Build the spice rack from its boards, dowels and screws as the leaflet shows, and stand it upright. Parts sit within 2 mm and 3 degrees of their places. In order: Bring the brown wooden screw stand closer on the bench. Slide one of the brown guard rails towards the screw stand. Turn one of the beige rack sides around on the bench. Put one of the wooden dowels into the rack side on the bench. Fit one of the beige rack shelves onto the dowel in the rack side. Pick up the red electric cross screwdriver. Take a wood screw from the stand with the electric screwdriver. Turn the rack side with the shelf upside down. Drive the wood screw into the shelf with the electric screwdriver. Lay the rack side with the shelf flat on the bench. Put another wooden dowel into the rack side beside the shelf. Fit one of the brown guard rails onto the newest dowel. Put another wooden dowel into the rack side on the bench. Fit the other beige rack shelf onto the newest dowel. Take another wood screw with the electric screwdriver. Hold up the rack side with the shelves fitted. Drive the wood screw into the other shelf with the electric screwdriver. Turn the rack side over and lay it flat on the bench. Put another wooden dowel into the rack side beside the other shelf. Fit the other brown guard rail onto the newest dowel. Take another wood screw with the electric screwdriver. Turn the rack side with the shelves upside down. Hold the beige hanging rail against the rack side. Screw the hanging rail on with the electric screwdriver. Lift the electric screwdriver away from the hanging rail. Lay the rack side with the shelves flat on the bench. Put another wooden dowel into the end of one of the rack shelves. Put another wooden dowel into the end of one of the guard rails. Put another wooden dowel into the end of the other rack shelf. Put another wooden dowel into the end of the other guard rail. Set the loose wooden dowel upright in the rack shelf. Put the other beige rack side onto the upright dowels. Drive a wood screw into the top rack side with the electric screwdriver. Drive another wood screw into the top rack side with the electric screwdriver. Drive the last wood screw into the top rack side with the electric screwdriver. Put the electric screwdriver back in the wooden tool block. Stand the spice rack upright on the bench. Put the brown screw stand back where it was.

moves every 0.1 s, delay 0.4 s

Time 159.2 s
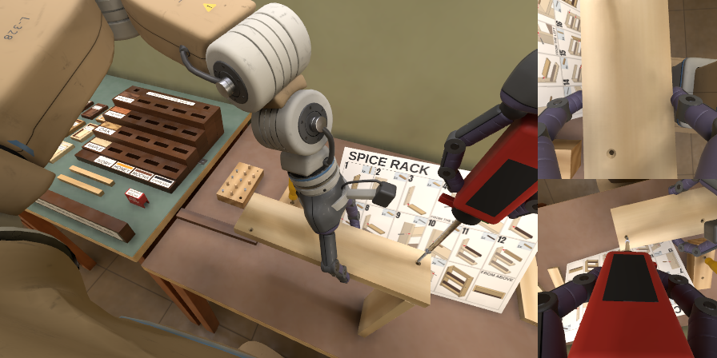C549 R558557292499600500421499561035t500475645i500526646e577486238 L533598299543588482460501408072t500545646i500456646e458520336

hold
hold
hold
hold
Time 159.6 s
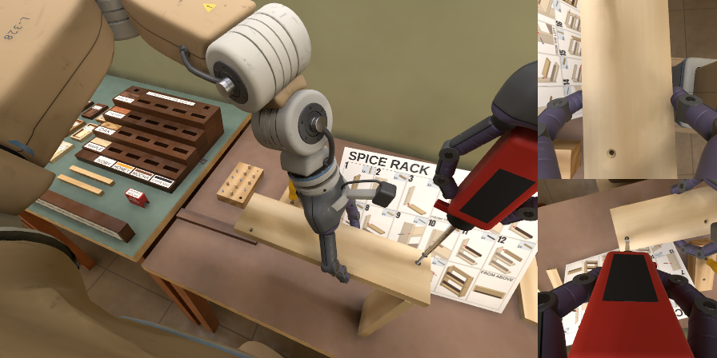C549 R558560292498600500421499561035t500475645i500526646e579487239 L533598299543588482460501408072t500545646i500456646e458520336

hold
hold
hold
hold
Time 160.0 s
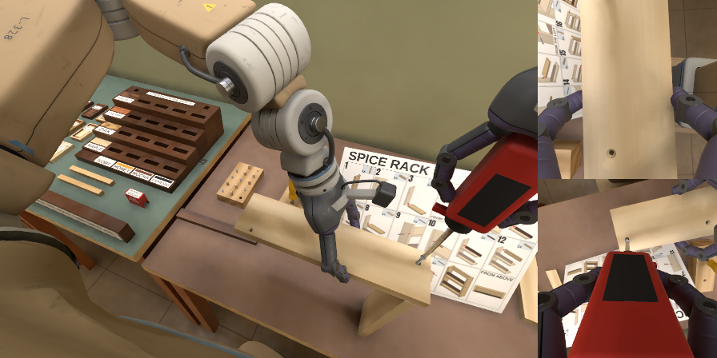C549 R558561292499600500421499561035t500475645i500526646e580487239 L533598299543588482460501408072t500545646i500456646e458520336

R500502498
R500506498
R501507498
R501507498
hold
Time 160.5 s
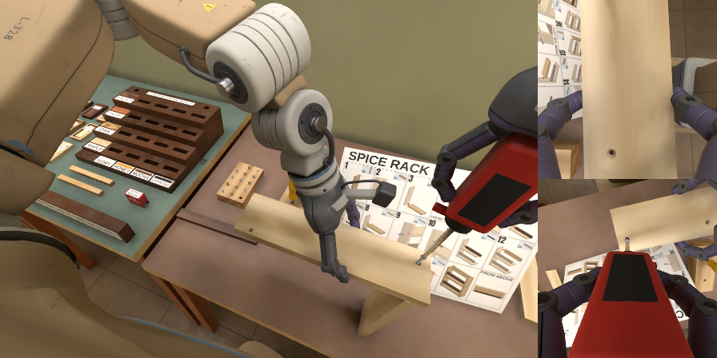C549 R558561292499600500421499561035t500475645i500526646e580487239 L533598299543588482460501408072t500545646i500456646e458520336

R500506498499500500500
hold
hold
R499505498500500502500
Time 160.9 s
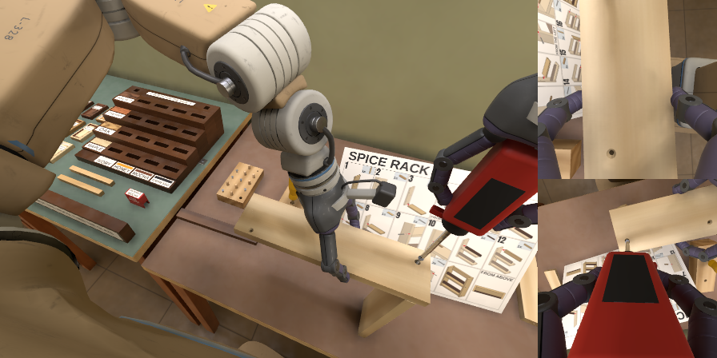C549 R558563293498600500421499561035t500475645i500526646e581488240 L533599299543588482460500408072t500545646i500456646e458520336

R497504498501500503500
R497504498500500503500
R497504499500500503500
Ri500448465
